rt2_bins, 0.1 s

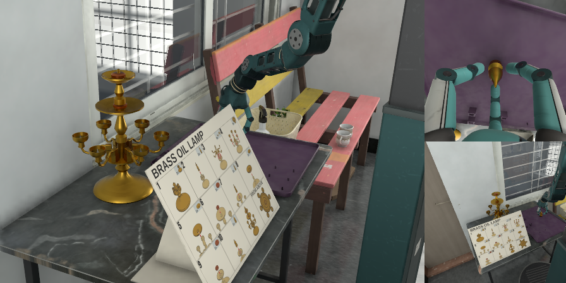R 464 -156 48, 0 0 -100, -99 13 0, 44, tips 0 -31 152, 26 15 152, -26 15 152. Base. Camera -355 1245 718, 49 -77 -40, -84 -55 3

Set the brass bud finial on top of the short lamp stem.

0 128 128 123 128 128 128 180 128 128 128 128 128 128 128 128 128 128 128 128
